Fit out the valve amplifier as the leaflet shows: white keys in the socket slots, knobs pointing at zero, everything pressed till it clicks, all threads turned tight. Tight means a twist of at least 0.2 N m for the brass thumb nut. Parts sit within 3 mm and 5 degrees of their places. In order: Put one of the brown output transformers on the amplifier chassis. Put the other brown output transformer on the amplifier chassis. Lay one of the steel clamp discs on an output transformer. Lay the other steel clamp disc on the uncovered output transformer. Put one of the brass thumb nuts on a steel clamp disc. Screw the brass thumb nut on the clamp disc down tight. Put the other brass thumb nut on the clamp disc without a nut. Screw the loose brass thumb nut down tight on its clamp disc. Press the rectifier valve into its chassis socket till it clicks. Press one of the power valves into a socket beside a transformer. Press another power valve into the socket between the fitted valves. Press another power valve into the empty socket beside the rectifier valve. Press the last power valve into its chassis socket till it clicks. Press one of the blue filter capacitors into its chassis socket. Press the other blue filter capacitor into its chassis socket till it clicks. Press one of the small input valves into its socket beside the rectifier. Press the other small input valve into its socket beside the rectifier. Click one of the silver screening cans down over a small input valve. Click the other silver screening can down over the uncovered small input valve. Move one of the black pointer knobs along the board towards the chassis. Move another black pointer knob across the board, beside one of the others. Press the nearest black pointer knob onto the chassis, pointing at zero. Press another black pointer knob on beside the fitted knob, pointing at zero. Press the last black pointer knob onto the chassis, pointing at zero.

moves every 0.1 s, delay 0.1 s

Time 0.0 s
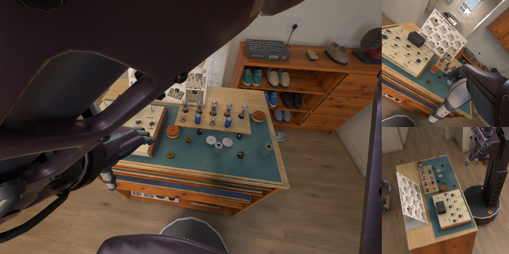C551 R470564282500600500528500596081t513490603i518589604m503590605r489590602l476588586e523488267 E516551

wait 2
Ri501500500r500491501l500498501
Rm501500500r500464495l502480506
Ri502500500m502500500r502446473l505455497
Rr502456456l506448473
Rl503468461
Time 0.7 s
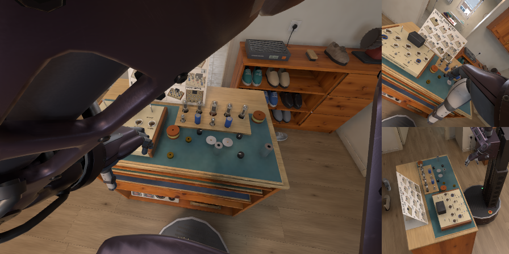C551 R470564282500600500528500596081t513490603i519589604m505590605r490543588l479554589e523488267 E516551

Rl502489470
Rl500500486
Rr500501496l501500495
R500498500
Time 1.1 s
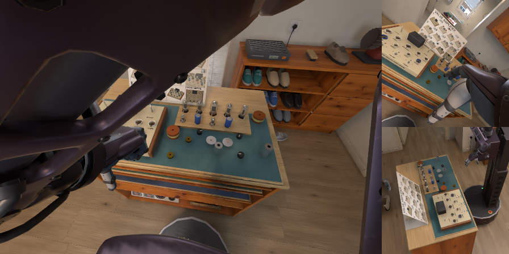C551 R470564282500600500528500596081t513489603i520589604m505590605r491533559l482532552e523488267 E516551

R500491500r500501497e500491500
R500482500e500482500
R500476500e500477500
R500472500e502476499
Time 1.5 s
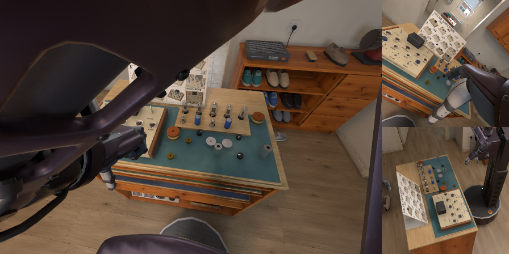C551 R470564282500600500528500596081t513489603i520589604m505590605r491534556l482533550e523486266 E516551

R499474500e501477499
R500478500e500478500
R500479500e499479500
R500481500e499479501
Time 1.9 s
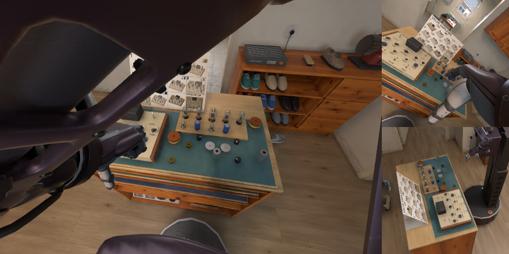C551 R470562282500600500528500596081t513489603i520589604m505590605r491534556l482533550e523486266 E516551

R499487500e497482501
hold
R500500500
hold
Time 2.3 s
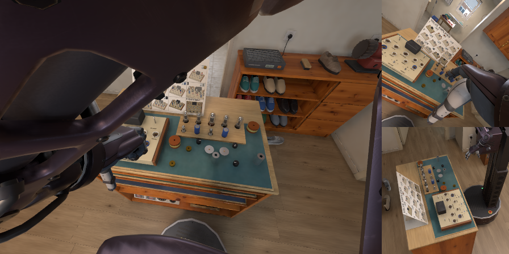C551 R470564282500600500528500596081t513489603i520589604m505590605r491534556l482533550e522488267 E516551

hold
hold
hold
R499501499499501501500
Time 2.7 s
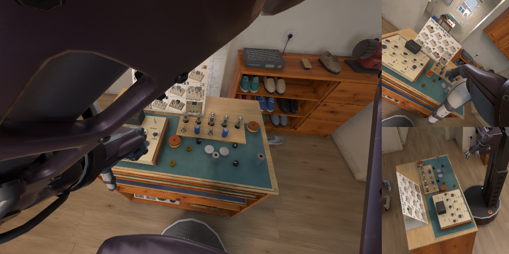C551 R470564282500600500528500596081t513489603i520589604m505590605r491534556l482533550e523487267 E516551

R498504496495502503500
R495508491489504506500e502503505
R492512484483507509500e503503507
R487513478478511513500e505505510
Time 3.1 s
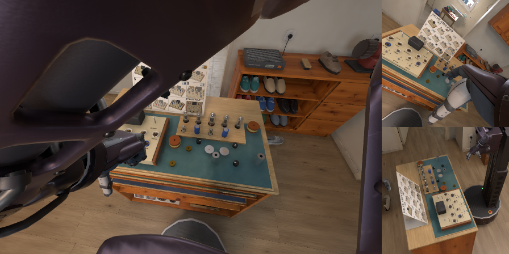C551 R468567278492599486533515593081t513489603i520589604m505590605r491534556l482533550e523489268 E516551

R481512473472515517500e507509514
R475507469467519521500e509511517
R469500468463524523500e511513519
R461490472459530526500e511515521
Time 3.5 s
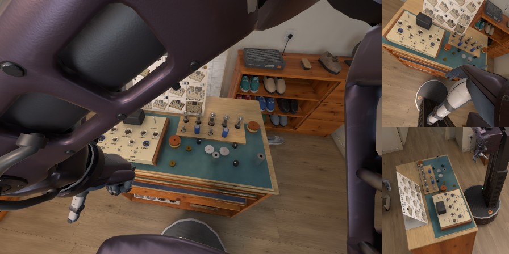C551 R457570264458578453543562565081t513489603i520589604m505590605r491534556l482533550e526493275 E516551

R455479481456535527500e512518522
R451469495454541527500e513520523
R451462513452547526500e514523524
R456461535451551524500e514525524
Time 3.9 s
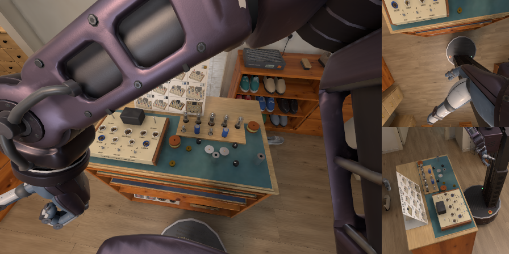C551 R436557262411522459528596491081t513489603i520589604m505590605r491534556l482533550e531500283 E516551

R463466558450556521500e514528523
R476479577450559517500e514530522
R492494589450560512500
R508505597447562510500
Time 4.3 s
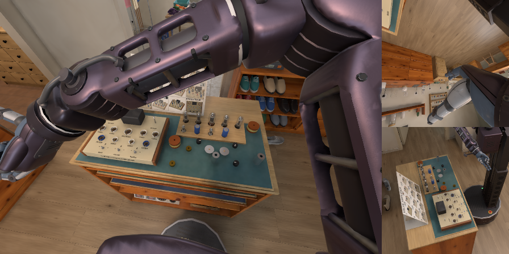C551 R425546292406495535470565430081t513489603i520589604m505590605r491534556l482533550e536511292 E516551

R523512600442563511500e519540521
R537520594438561512500e522546520
R548535581436558511500e523548517
R554548560437553509500e521548513
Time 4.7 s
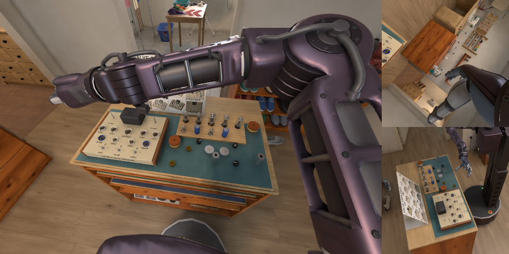C551 R440556332460541582410500456081t513489603i520589604m505590605r491534556l482533550e544528299 E516551

R553556538440547506500e519546509
R548558519445540503500e516540505
R541553505451533501500e514535502
R533544495458526500500e510531501
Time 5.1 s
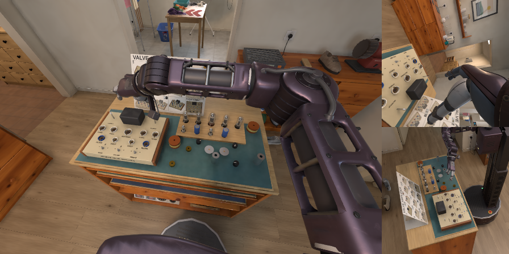C551 R461581341495592539404485522081t513489603i520589604m505590605r491534556l482533550e551545302 E516551

R525534490466520499500e507524500
R517524490475514499500e506516499
R510515492484509499500e504510499
R504506495492504499500e500505500
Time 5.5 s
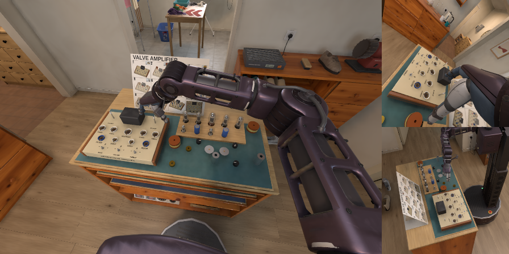C551 R470592336500600502411499546081t513489603i520589604m505590605r491534556l482533550e553553301 E516551

R501502497
R499500499500500500500
hold
hold
hold
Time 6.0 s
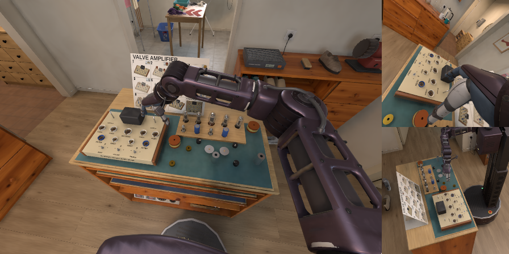C551 R470592336500600500412500547081t513489603i520589604m505590605r491534556l482533550e553553301 E516551

hold
R499499498
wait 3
R512504503500505500500t500505501i500495501m500495500
R526509507500511500500
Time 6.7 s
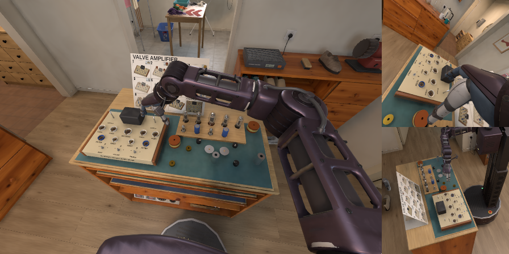C551 R470592336500600500412500547081t513490603i520589604m505590605r491534556l482533550e555553301 E516551

R540513511500516500500m500495500
R547514512500518500500t500506501i500497500m500499500
R550515513500519500500t500501500i500499500m500499500
R550516514500519500500
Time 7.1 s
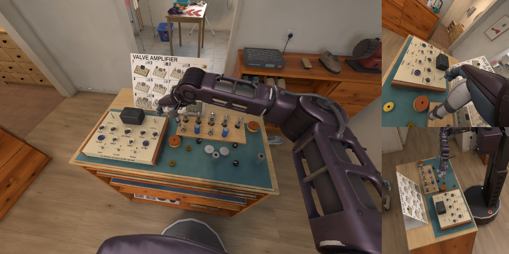C551 R487597340500600500425500566075t513496605i520583605m505584605r491534556l482533550e568556297 E516551

R550516514500520499500i500501500
R549516514500520499500e527505486
R549516514500520499500e526505485
R549516514500520500500e523508485
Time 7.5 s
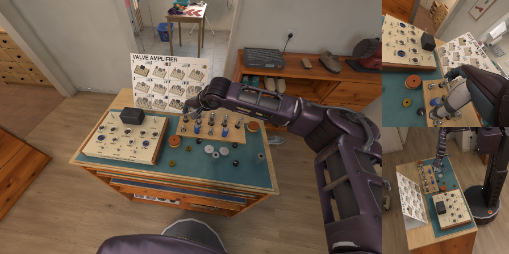C551 R508604346500600500446500584076t513495604i520583605m505584605r491534556l482533550e580560291 E516551

R550516514500520500500e521509485
R550515514500519499500e518508486
R549516514500519499500e516507487
R549516514500520499500e514506488
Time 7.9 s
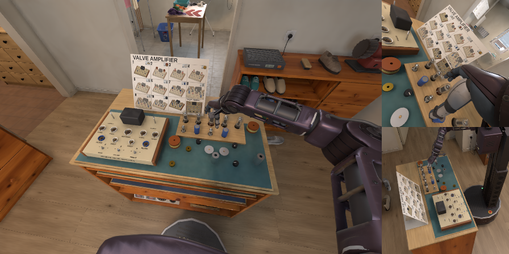C551 R529611352500600500471500596076t513495604i520583605m505584605r491534556l482533550e588563285 E516551

R549516514500520500500e512506489
R550515514500520500500
R550515514501520499500
R550515514501520499500
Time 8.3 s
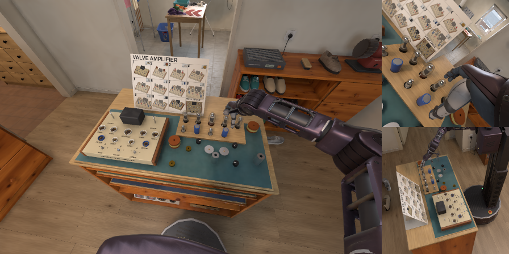C551 R550618358499600499499501600076t513495604i520583605m505584605r491534556l482533550e592566281 E516551

R549516514500520499500
R548516514500519499500
R545518513501518499500
R539520512501516500500
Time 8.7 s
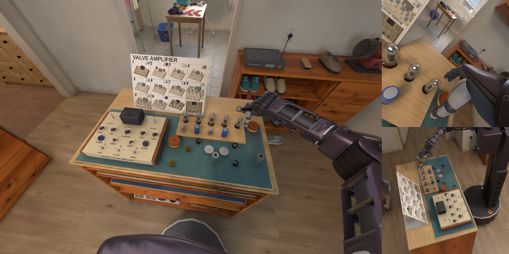C551 R570625364500600499527501596076t513495604i520583605m505584605r491534556l482533550e591569280 E516551

R526523507500511500500e491508505
R512523504500506499500
R503515501
hold
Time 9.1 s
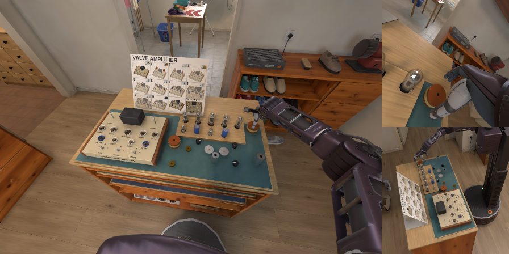C551 R580634367500600499540501592076t513495604i520583605m505584605r491534556l482533550e588573282 E516551

hold
hold
hold
hold
R498499501
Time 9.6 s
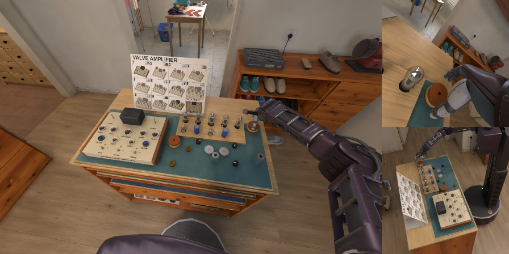C551 R580635367500600500540500592076t513495604i520583605m505584605r491534556l482533550e588573282 E516551

hold
hold
hold
R502508499t500506500i500495500m500495500
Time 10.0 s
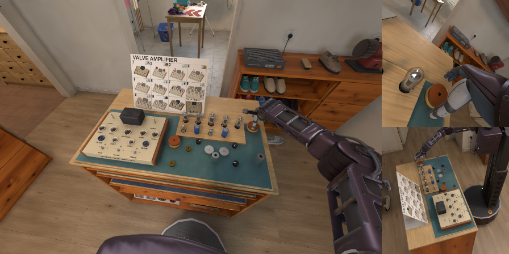C551 R580635367500600500540500592076t513495604i520583605m505584605r491534556l482533550e588573282 E516551

R505516500
R504519500i500495500m500495500
R500516500t500505500
R499509499t499500500
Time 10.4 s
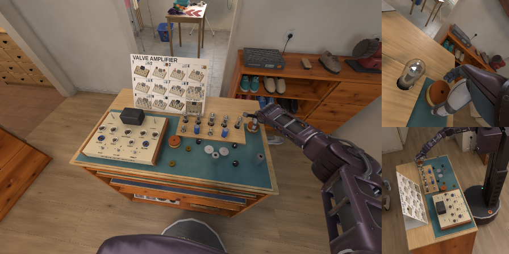C551 R582642368500600499540501592064t513502604i520578605m505578605r491534556l482533550e585577283 E516551

Rt500499500m500499500
Rt500498500
Rt500505500i500495500m500495500
hold
Rt500505500i500495500m500495500
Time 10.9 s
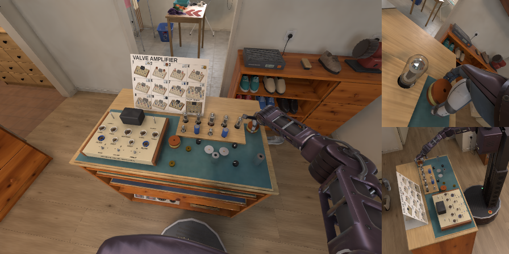C551 R582643367500600500540500592059t513504604i520575605m505575605r491534556l482533550e585577283 E516551

Rt500505500i500495500m500495500
Rt500505500i500501500m501500500
Ri500501500m500501500
Rt501515499i499492500m500492499r500500499l500500499
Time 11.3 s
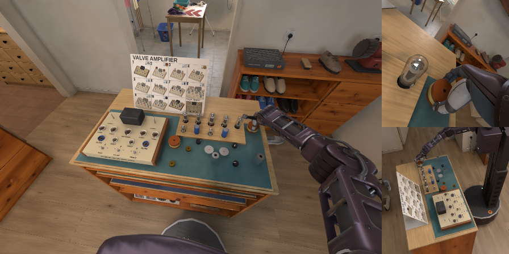C551 R582643367500600500540500592054t513508604i520574605m505574605r491534556l482533550e585577283 E516551

Rt502530494i499483499m499483497r500500497l500500498
R499499500t504541486i498476496m499476493
Rt504541486m500477494l501500498
Rt504542485i498477496m500477494r500500498l501501498
Rr500500498
Rr500500498l500500498
hold
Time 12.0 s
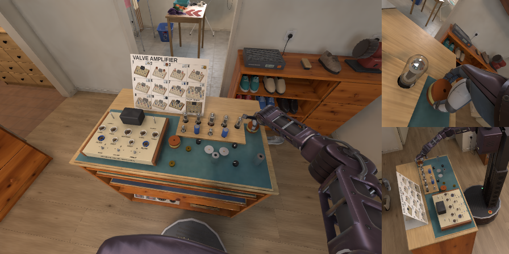C551 R582643367500600499540501592048t513510605i520571605m504572605r492534551l482533546e585577283 E516551

R499493500r500500498l500500498
R499482499
R499468500
R499456499r500501498l500501498
R498450499e513475499
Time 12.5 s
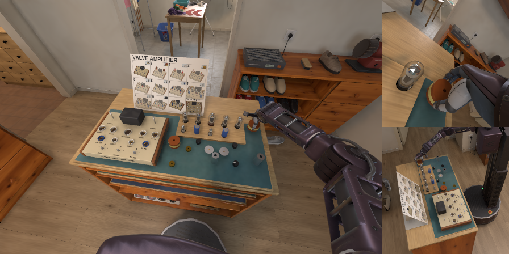C551 R582635367500600500540500592048t513510605i520571605m504572605r492534550l482533545e588572281 E516551

R498449499e512472498
R499450499500500500500
R499450499r500501499l500501500
R499456499
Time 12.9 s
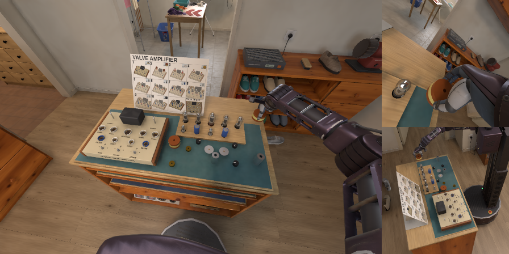C551 R582615367500600500540500592048t513510605i520571605m504571605r492534548l482534543e593562281 E516551

R498464499
R498476500
R498488500
hold
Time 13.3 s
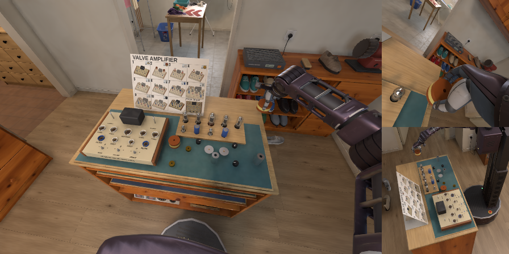C551 R582603367500600500540500592048t513510605i520571605m504571605r492535547l482535543e593558281 E516551

hold
hold
hold
R499498498
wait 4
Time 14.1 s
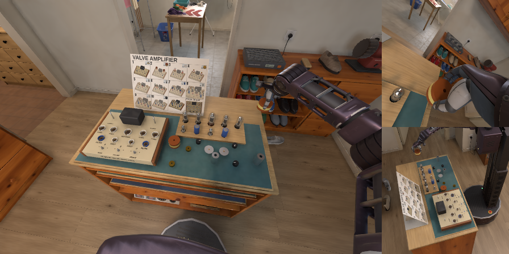C551 R582603367500600500540500592048t513510605i520571605m504571605r492535547l482535543e593558281 E516551

B500506506
B499516517
B497528529
B496538540
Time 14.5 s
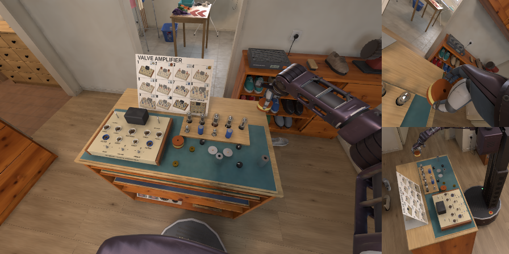C551 R581603368499600500540500592048t513510605i520571605m504571605r492535547l482535543e591558281 E516551

R494497499 B495548550
B494555556
B493560561
Rt503542485i497477496m501477494r500501499 B492563565
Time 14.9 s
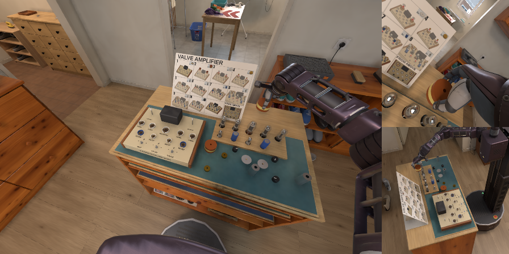C551 R581603367500600500540500592048t513510605i520571605m504571605r492535547l482535543e593558280 E516551

B491564567
B491564567
B493560563
B494556558
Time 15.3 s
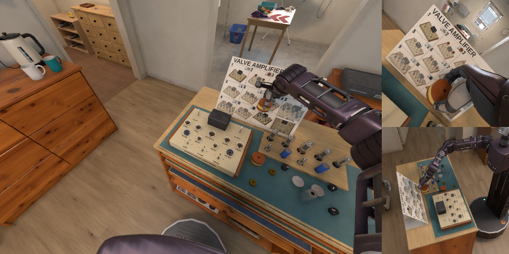C551 R582603367500600500540500592049t513510605i520571605m504572605r492536547l482535543e594558280 E516551

B494549551
B495540542
R501497497 B497530532
B499519519
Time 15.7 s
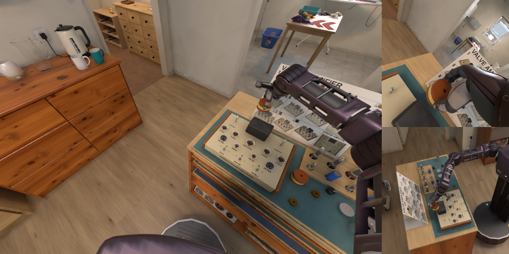C551 R582603367500600500540500592049t513510605i520571605m504572605r492536547l482535543e595558280 E516551

B500508508
hold
hold
hold
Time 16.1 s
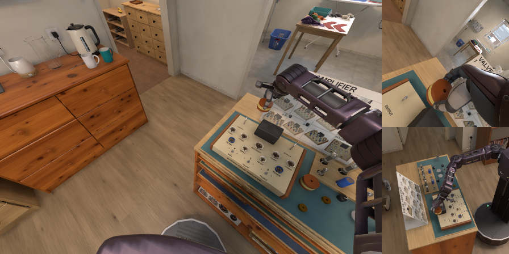C551 R582603367500600500540500592049t513510605i520571605m504572605r492536547l482535543e593558281 E516551

hold
hold
hold
hold
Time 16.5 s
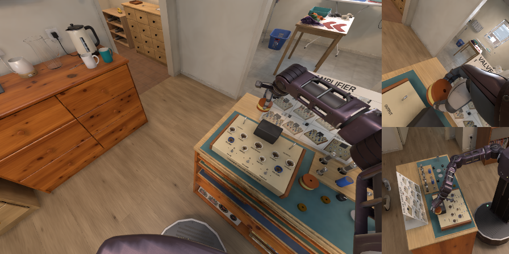C551 R582603367500600500540500592049t513510605i520571605m504572605r492536547l482535543e594558281 E516551

hold
E492500
E470501
E438502
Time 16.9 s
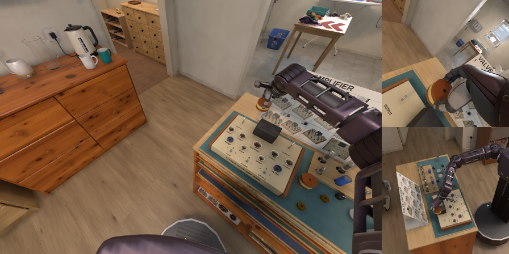C551 R577603370500600500537500593049t513510605i520571605m504572605r492536547l482535543e592558284 E514551

E405502
E381503
E371503
E377503
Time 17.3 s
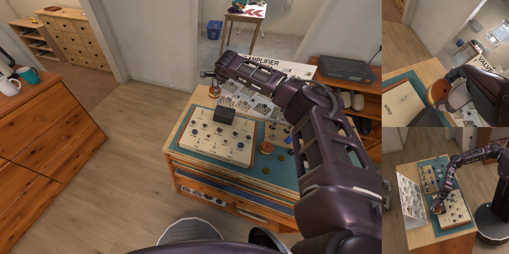C552 R507603390500600500491500600049t513510605i520571605m504572605r492536547l482535543e559558319 E487552

E398502
Rt502542485m501477494 E431502
hold
hold
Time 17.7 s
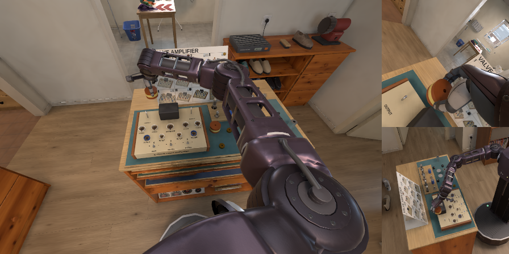C552 R451602382500600500457500590049t511510605i519571605m506572605r492536547l482535543e524557334 E466552

hold
hold
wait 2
R499499497500499500500t506542485
R494504490500496500500
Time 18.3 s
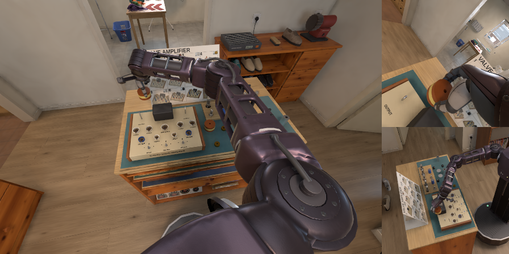C552 R448603381500600500455500589049t510510605i519571605m506572606r492536547l482535543e522558335 E465553

R488510482500491500500
R483515475501487500500
R482518473501486500500
R486520478500489500500
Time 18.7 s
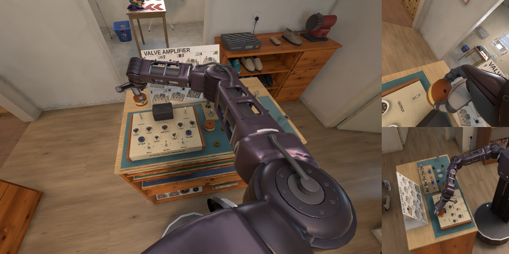C552 R442609372500600500441500581049t512510605i519571605m506572606r492536547l482535543e521561334 E465553

R492518487500494500500
R497511494
hold
hold
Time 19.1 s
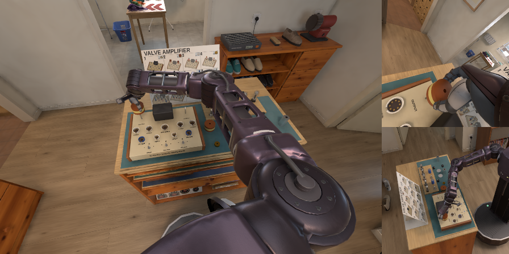C552 R440615369500600500437500578049t512510605i519571605m506572606r492536547l482535543e520564333 E465553

hold
R498499497500499499500
R497500496500499498500
R497503497
R499506498501500499500t506542484
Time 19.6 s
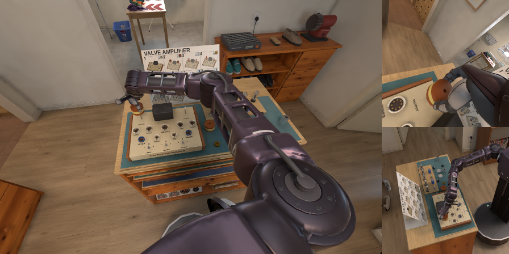C552 R439616369502600500436501577049t512510605i519571605m506572606r492536547l482535543e519565333 E465553

R500509498
R500508498
R500504498
hold
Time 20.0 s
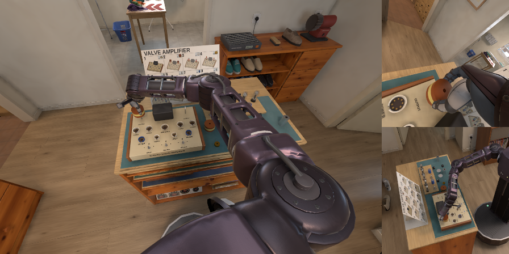C552 R439620369503600501436501577049t514510605i519571605m506572606r492536547l482535543e518567332 E465553

hold
hold
R500510498
R500521498e497510497
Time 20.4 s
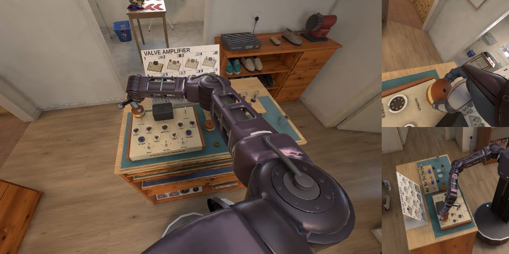C552 R439621369502600501436501577049t514510605i519571605m506572606r492536547l482535543e518568332 E465553

R500524498e495510497
R499518499t502542485e497508497
R500509498e497505499
R500501498e499501500
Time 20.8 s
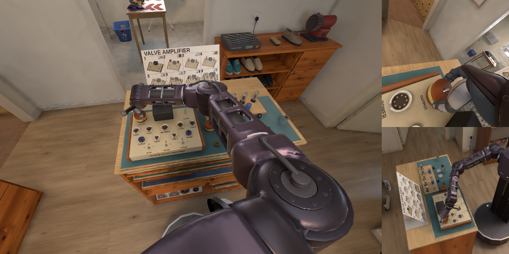C552 R439629369503600501436501577049t514510605i519571605m506572606r492536547l482535543e517571331 E465553

R500498498
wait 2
R500499498t501523496i499488499m500488498
Rt501500500i500499500m500499500
Rt500498500i500502500m500502500
Rt500496499i500504500m500504500
Rt500487499i500510500m500510500r500499501l500500501
